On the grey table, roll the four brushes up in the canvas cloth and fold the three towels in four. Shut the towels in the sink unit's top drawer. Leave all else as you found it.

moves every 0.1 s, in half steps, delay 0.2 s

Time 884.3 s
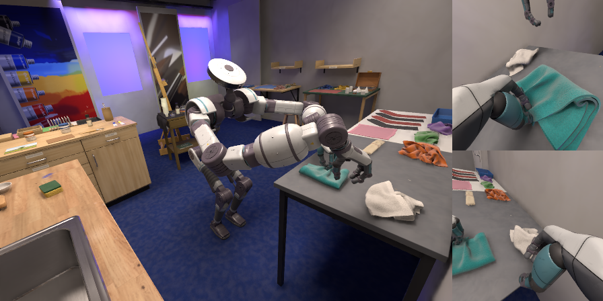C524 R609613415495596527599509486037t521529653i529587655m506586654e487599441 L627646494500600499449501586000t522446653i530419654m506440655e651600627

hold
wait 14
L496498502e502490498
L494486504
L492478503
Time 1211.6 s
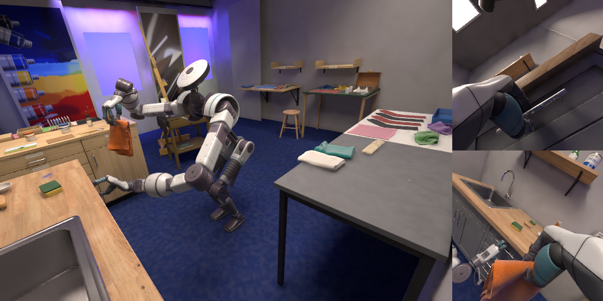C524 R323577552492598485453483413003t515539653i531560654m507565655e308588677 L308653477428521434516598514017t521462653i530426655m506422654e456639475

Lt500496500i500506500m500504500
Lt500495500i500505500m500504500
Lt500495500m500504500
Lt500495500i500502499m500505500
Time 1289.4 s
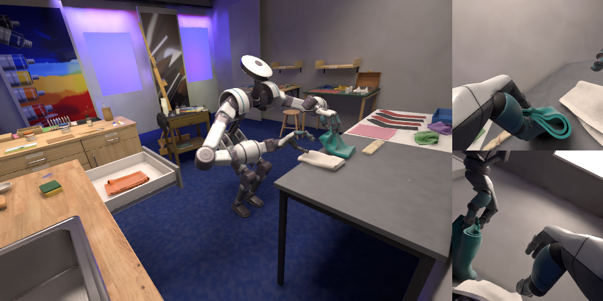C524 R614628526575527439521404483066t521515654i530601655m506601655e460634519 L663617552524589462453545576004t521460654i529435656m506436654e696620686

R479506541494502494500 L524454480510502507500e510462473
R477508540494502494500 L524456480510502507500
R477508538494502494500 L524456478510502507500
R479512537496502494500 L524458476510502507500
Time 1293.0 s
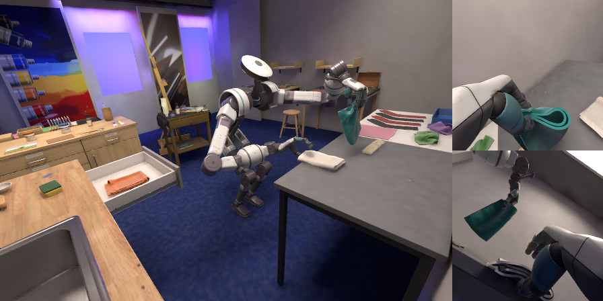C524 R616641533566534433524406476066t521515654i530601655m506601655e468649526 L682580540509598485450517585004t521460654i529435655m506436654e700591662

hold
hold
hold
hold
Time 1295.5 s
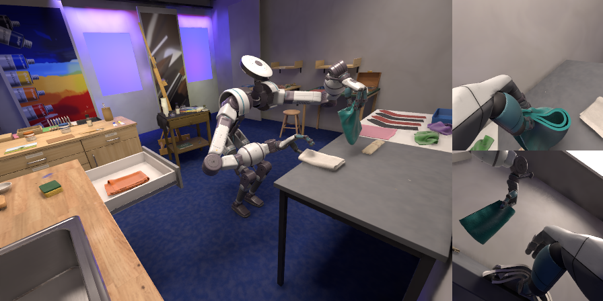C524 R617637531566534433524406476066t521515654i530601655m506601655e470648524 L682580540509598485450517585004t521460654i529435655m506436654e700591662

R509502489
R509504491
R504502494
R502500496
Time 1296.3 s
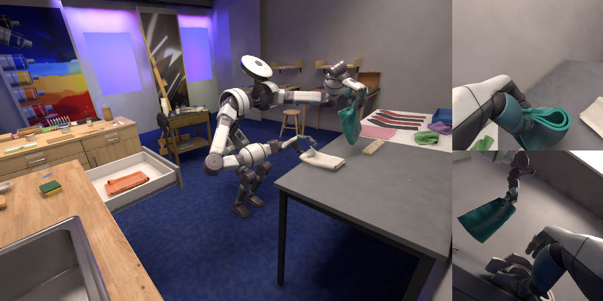C524 R620637528566534433524406476066t521515654i530601655m506601655e471648524 L682580540509598485450517585004t521460654i529435655m506436654e700591662

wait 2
R502502498
R504504494
R507504492e506496494
R507502490502500502500
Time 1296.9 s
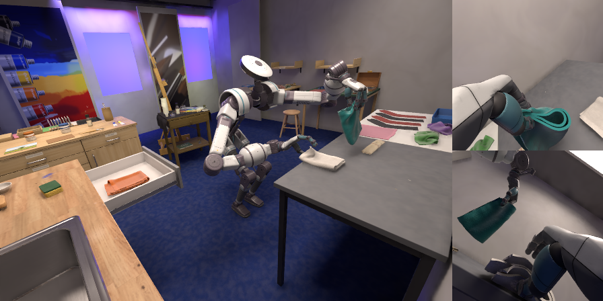C524 R620638528566534433524406476066t521515653i530601655m506601655e471648524 L682580540509598485450517585004t521460654i529435655m506436654e700591662

R509500491509500509500
R511498489519500517500t500500501
R511498489524500524500
R511498491524500526500
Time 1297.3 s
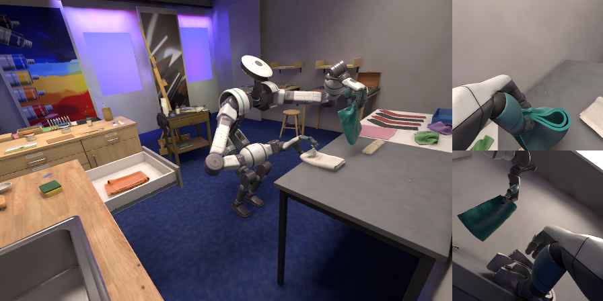C524 R621638526565538434526407473066t521515653i530601655m506601655e472647522 L682580540509598485450517585004t521460654i529435655m506436654e700591662

R511500491524500524500e524472476
R511502491524500524500
R511502489524500524500
R511504491524500526500
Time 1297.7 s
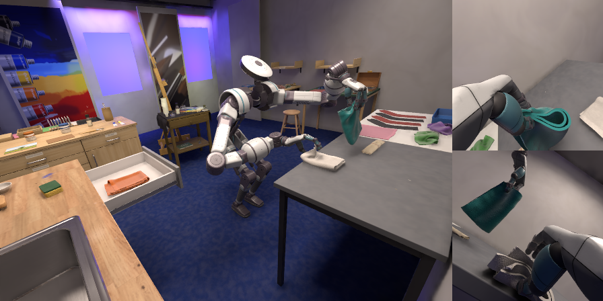C524 R623639524557559442541419458066t521515654i530601655m506601655e476643518 L682580540509598485450517585004t521460654i529435655m506436654e700591662

R511504491524500526500t500500499
R509504491524500524500e530472476
R504502494515500513500
R502500498506500504500
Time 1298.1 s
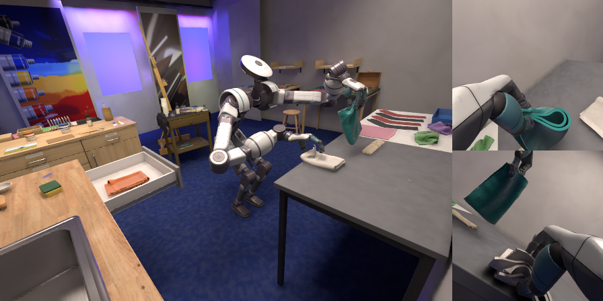C524 R625641523543579456555439444066t521515653i530601655m506601655e484636513 L682580540509598485450517585004t521460654i529435655m506436654e700591662

hold
hold
hold
hold
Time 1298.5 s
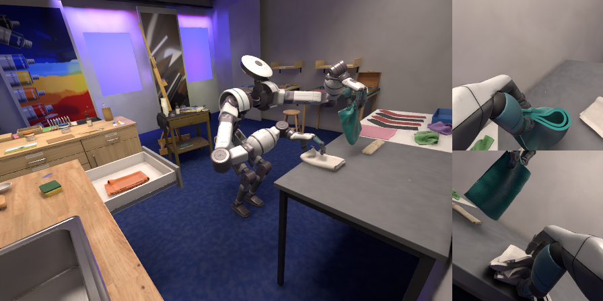C524 R625641522539583460558444441066t521515653i530601655m506601655e485635512 L682580540509598485450517585004t521460654i529435655m506436654e700591662

hold
R498500500t500503501i500498500m500497500
Rt500506501i500495500m500495500
R498502502t500505500m500495500
R498502504t500504500i500495500m500495500
R496504504t500504500i500494500m500494500
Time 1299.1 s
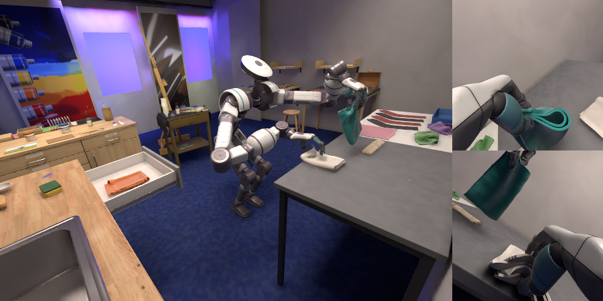C524 R625641522539583460558444441059t521518654i530598655m506597655e484635512 L682580540509598485450517585004t521460654i529435655m506436654e700591662

R496504504t500504500i500494500m500495500
Rt500504500i500494500m500494500
R498502504t500504500i500494500m500494500
R498504504t500505500i500494500m500494500
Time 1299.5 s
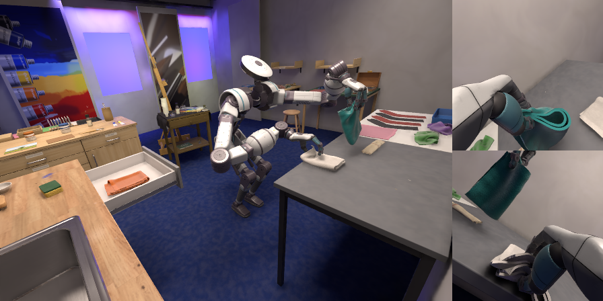C524 R624642523539583460558444441048t522522654i530591655m506591655e484636512 L682580540509598485450517585004t521460654i529435655m506436654e700591662

R496504504t500505500i500494500m500494500
Rt500506500i500494500m500494500
R498502502t500506500i500494500m500494500
R498504504t500506500i500494500m500494500
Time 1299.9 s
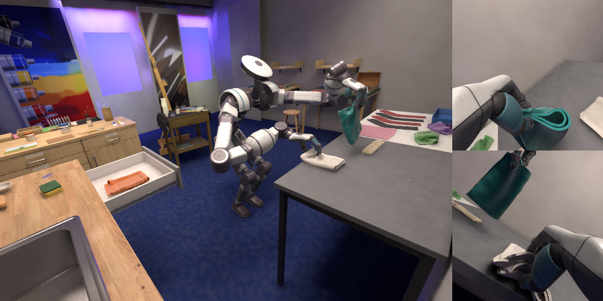C524 R624642524539583460558444441035t522527654i530583655m506583655e483636513 L682580540509598485450517585004t521460654i529435655m506436654e700591662

R496504504t500506500i500494500m500494500
R496502504t500506500i500493500m500494500
R498502504t500507500i500493500m500494500
R498502504t500507499i500493499m500494499
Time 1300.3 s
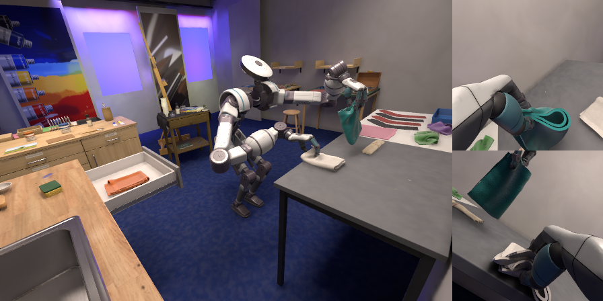C524 R623643524539583460558444441019t522535654i530574655m506574655e483636513 L682580540509598485450517585004t521460654i529435655m506436654e700591662

R498504504t500507499i500493499m500494499
R496504504t500508499i500493499m500494499
Rt500502500i500494500m500495500
R496502504t500502499i500496500m500495500
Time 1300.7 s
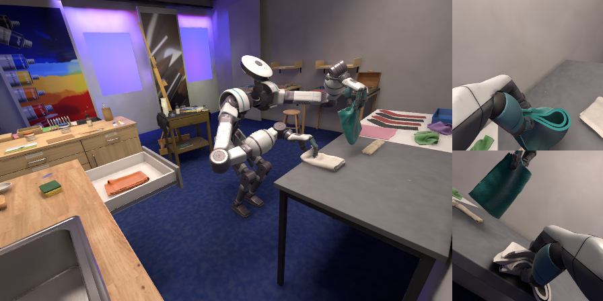C524 R622644525539583460558444441009t522538654i530568655m506568655e482637513 L682580540509598485450517585004t521460654i529435655m506436654e700591662

R498504504i500499499m500494500
Rt500513497i499493497m500497498
R498502502t502524494i499486495m501495497
Rt503534489i499480492m501492495
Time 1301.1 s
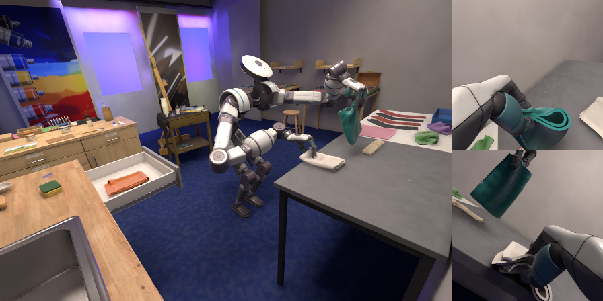C524 R622644526539583460558444441009t521536654i530566655m506564656e482637513 L682580540509598485450517585004t521460654i529435655m506436654e700591662

Rt504535487i499478490m501490494
Ri497479491
hold
hold
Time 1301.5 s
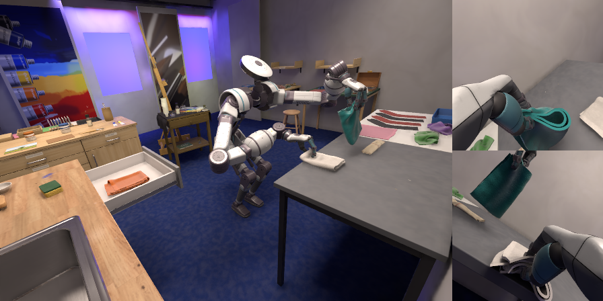C524 R621644526539583460558444441004t521540654i529564655m506565655e481637514 L682580540509598485450517585004t521460654i529435655m506436654e700591662

Rm501489495
hold
Rt506534488i503479491
hold
Rt506534487
Rt505535487i501478490m500488494
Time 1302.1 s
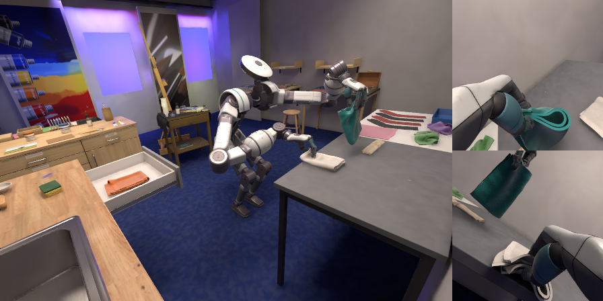C524 R621644526539583460558444441004t519540654i527564655m507565655e481637514 L682580540509598485450517585004t521460654i529435655m506436654e700591662

hold
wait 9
R502490498502500502500
R504480496
R504474494502500502500e511482487
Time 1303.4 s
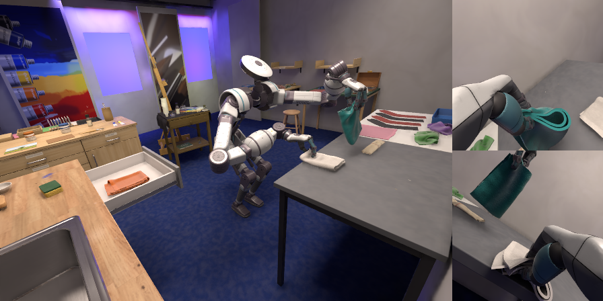C524 R621644526539583460558444441003t519541654i527564655m506565655e481637514 L682580540509598485450517585004t521460654i529435655m506436654e700591662

R504474494502500502500
R504472494502500502500
R504474494502498502500
R507470488504498504500
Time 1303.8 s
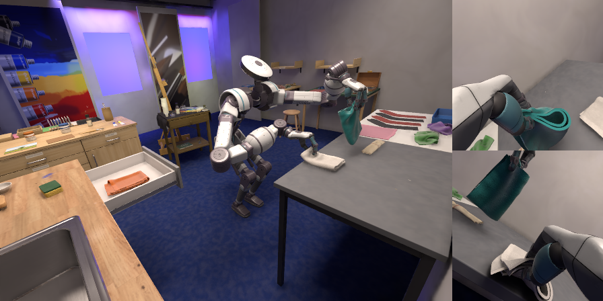C524 R623638525538584461559446440003t519541654i527564655m506565655e485634511 L682580540509598485450517585004t521460654i529435655m506436654e700591662

R509464485506498504500
R511460485506498504500
R509460485504498504500e515470483
R509460483504498504500
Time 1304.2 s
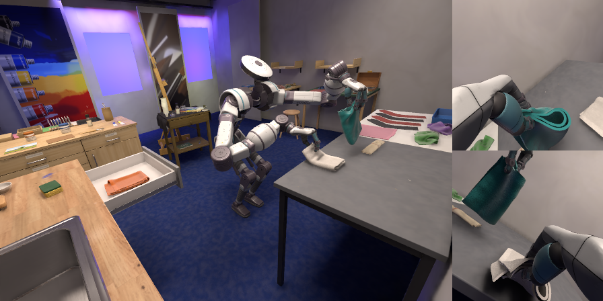C524 R624631522536587465561450439003t519541654i527564655m506565655e487630509 L682580540509598485450517585004t521460654i529435655m506436654e700591662

R509460483506498506500
R511462483506498506500
R513460483506498504500
R514460479506496506500
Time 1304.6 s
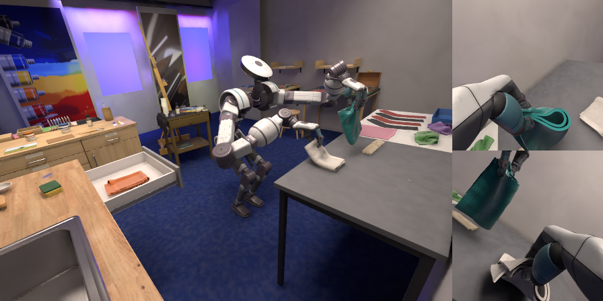C524 R626623519533589468564455438003t519541654i527564655m506565655e491624505 L682580540509598485450517585004t521460654i529435655m506436654e700591661

R514458477506496506500
R516456473508498507500e525466488
R516456475507498509500e525464486
R516456473507498509500
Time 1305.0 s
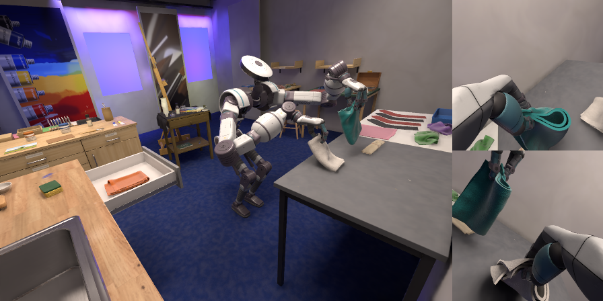C524 R629615515529592473567460438003t519540654i527564655m506565655e496619503 L682580540509598485450517585004t521460654i529435655m506436654e700591662

R516458473507498509500
R518456473508498507500
R516456473506498506500
R516456471506498506500
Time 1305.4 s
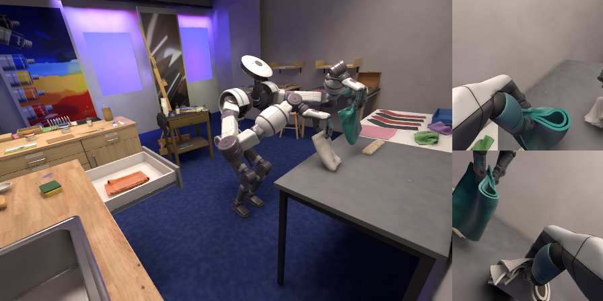C524 R632607510524595478570467437003t519540654i527564655m506565655e500614501 L682580540509598485450517585004t521460654i529435655m506436654e700591662

R516454469506498506500
R518452467506498506500 L502496502
R516452467504498506500e525462492 L504492502500498500500
R518452467504498506500 L506488504
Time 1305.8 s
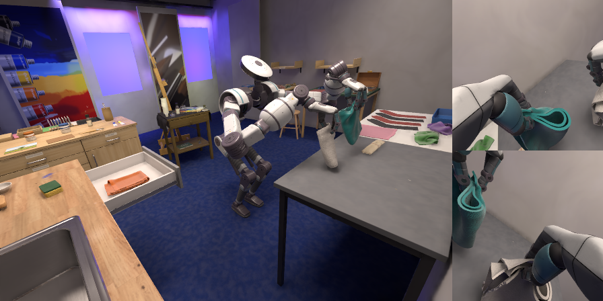C524 R636597503519597483573475437003t519540654i527563655m506565655e508606499 L683579540509598485450517585004t521460654i529435655m506436654e700591662

R514454469504500504500 L506488504
R505458480504500502500 L506488504500498500500
R495460490502500502500 L506490504
R488462495 L504488504
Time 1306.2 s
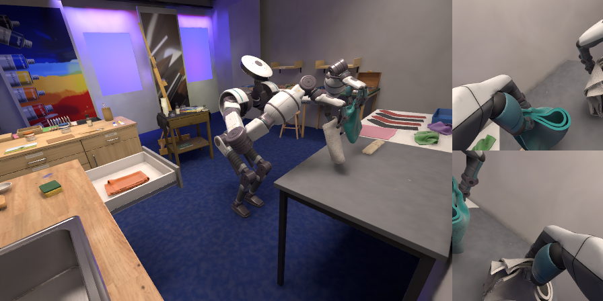C524 R638587497516598487574479436003t519540654i527563655m506565655e513600498 L684577540509598485449518584004t521460654i529435655m506436654e700590662

R486462497500500502500 L504488506500498500500
R488464497502500502500 L504488506
R488462495502500502500 L506490504502498500500
R488462495502500502500 L506490502
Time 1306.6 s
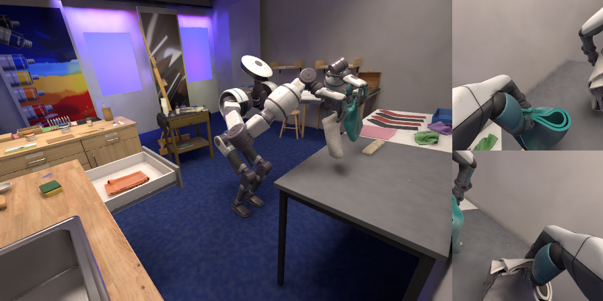C524 R636580497514598487575481436003t519540654i527563655m506565655e514595497 L685575542509598485448518584004t521460654i529436655m506436654e700589662

R488464495502500502500 L504490502500498500500
R492478497 L502492504
hold
hold
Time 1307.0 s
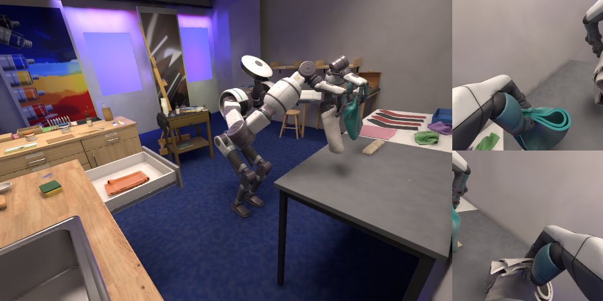C524 R633573496513598489575482436003t519540654i527563655m506565655e515592497 L686573542510598485447518583004t521460654i529436655m506436654e700588662

hold
hold
hold
hold
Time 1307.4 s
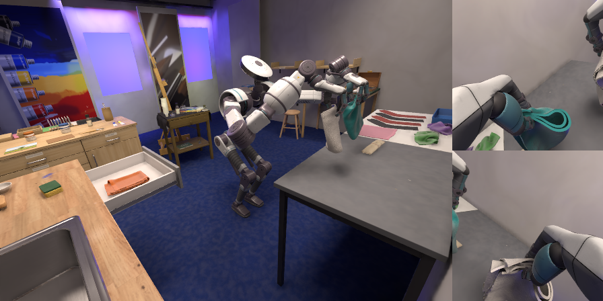C524 R634573496513598489575483436003t519540654i527563655m506565655e515592497 L686573542510598485447518583004t521460654i529436655m506436654e700588662

hold
hold
hold
hold
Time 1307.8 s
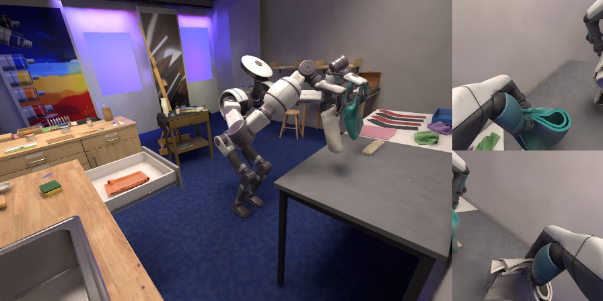C524 R634573496513598489575482436003t519540654i527563655m506565655e515592497 L686573542510598485447518583004t521460654i529436655m506436654e700588662

hold
hold
hold
hold
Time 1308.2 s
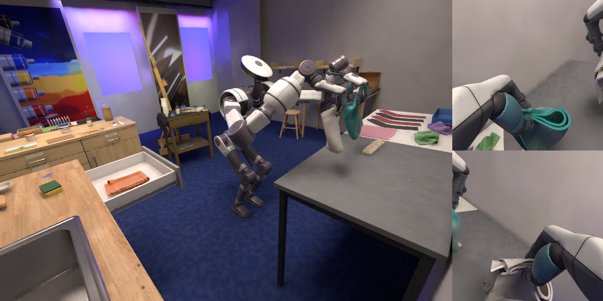C524 R633573496513598489575482436003t519540654i527563655m506565655e515592497 L686573542510598485447518583004t521460654i529436655m506436654e700588662

hold
hold
hold
hold
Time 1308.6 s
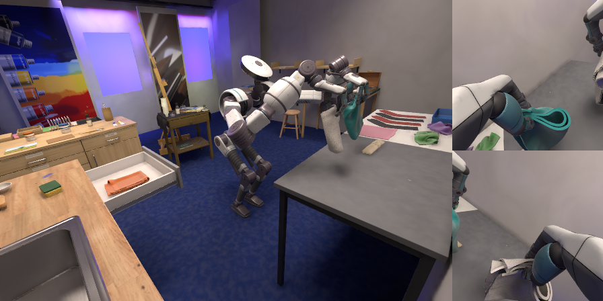C524 R633573496513598489575482436003t519540654i527563655m506565655e515592497 L686573542510598485447518583004t521460654i529436655m506436654e700588662

hold
hold
hold
hold
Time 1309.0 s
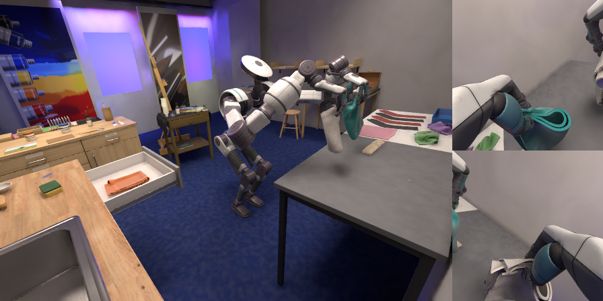C524 R633573496513598489575483436003t519540654i527563655m506565655e515592497 L686573542510598485447518583004t521460654i529436655m506436654e700588662

hold
hold
hold
hold
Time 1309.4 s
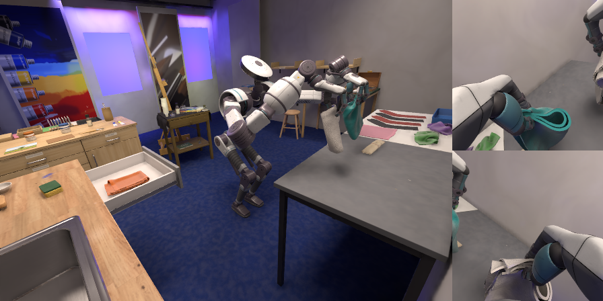C524 R633573496513598489575483436003t519541654i527563655m506565655e515592497 L686573542510598485447518583004t521460654i529436655m506436654e700588662

hold
hold
hold
hold
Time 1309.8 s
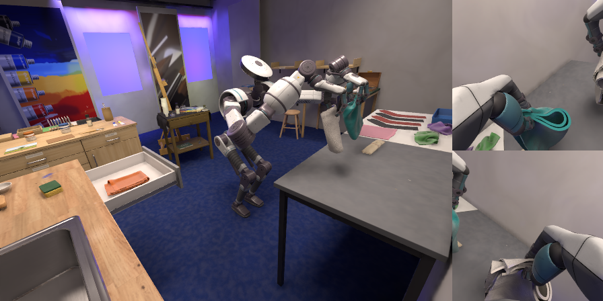C524 R633573496513598489575483436003t519541654i527563655m506565655e515592497 L686573542510598485447518583004t521460654i529436655m506436654e700588662

hold
hold
hold
hold
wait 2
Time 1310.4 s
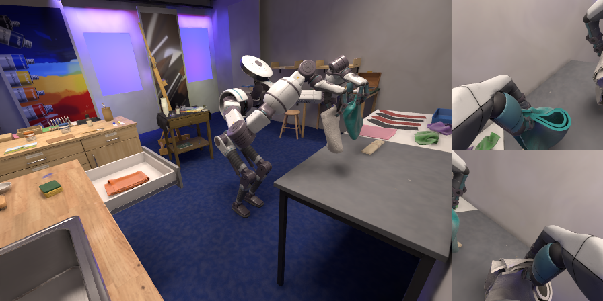C524 R633573496513598489575483436003t519541654i527563655m506565655e515592497 L686573542510598485447518583004t521460654i529436655m506436654e700588662

hold
hold
hold
hold
hold
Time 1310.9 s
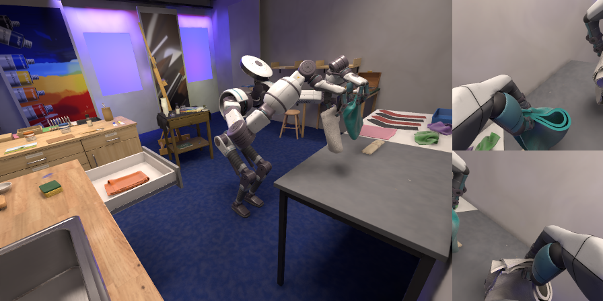C524 R633573496513598489575483436003t519541654i527564655m506565655e515592497 L686573542510598485447518583004t521460654i529436655m506436654e700588662

hold
B500500499
B501499495
B502498489
L500500498 B504496481
B505494474
B506493467
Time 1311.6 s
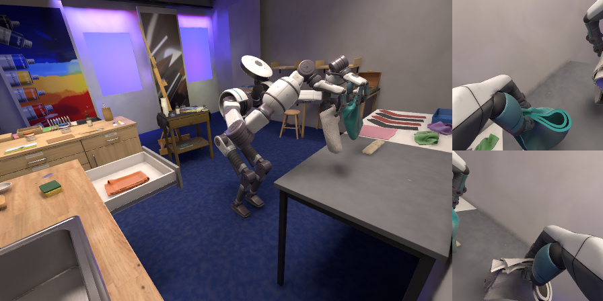C524 R630573493513598488574483435003t519541654i527564655m506565655e510592496 L683573539509598485449518584004t521460654i529436655m506436654e700588656

R498500498 B507492461
B508491454
B510489448
B511488443
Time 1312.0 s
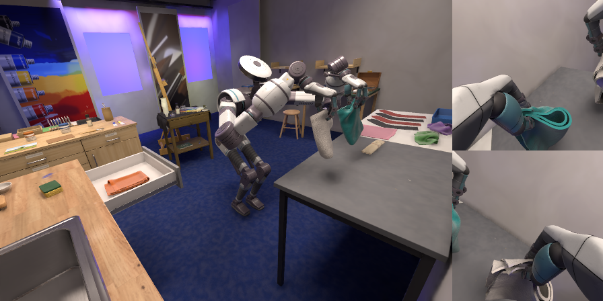C524 R614573482512598487568483429003t519541654i527563655m506565655e497592495 L671573522508598484456518588004t521460654i529435655m506436654e698588640

B511487438
B512485433
B513484428
B514484424
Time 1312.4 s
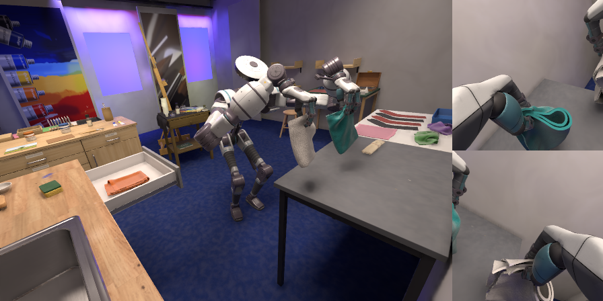C524 R582573464510598486556483419003t519541654i527563655m506565655e468592496 L645573495505598483471517594004t521460654i529435655m506436654e690588606

B514483420
B514482418
B515482416
B515482414
